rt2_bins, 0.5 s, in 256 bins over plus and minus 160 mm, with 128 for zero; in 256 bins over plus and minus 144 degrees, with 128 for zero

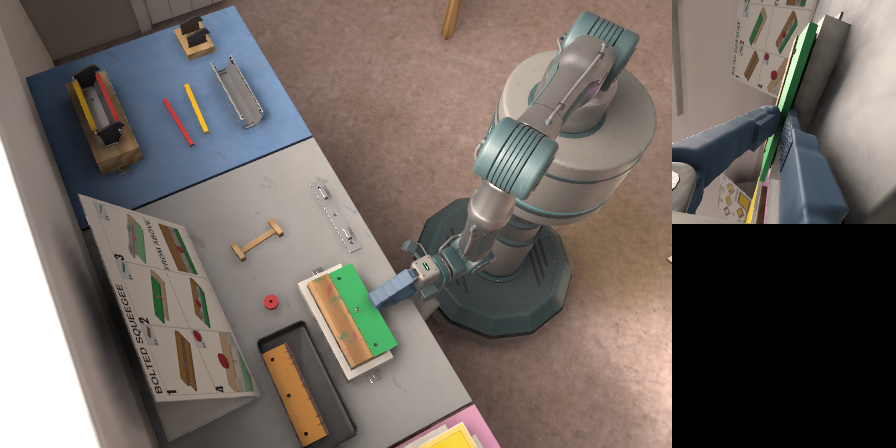R 523 373 885, 93 36 -3, -3 -1 -100, 7. Base. Camera 665 822 2111, -7 -46 -88, -99 12 1

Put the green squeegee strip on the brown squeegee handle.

0 128 128 125 128 128 128 192 128 128 128
